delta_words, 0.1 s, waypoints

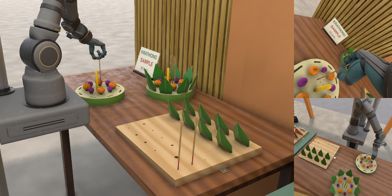R -216 358 1400, 12 99 2, 81 -10 57, 0, tips 15 33 90, 16 46 92, 6 37 59. Base. Camera 507, 0 36 93, 100 0 0

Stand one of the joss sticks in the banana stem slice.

R down 6 near 1 tipleft 1 open 1t501502499i500498499m500500500 B500500500
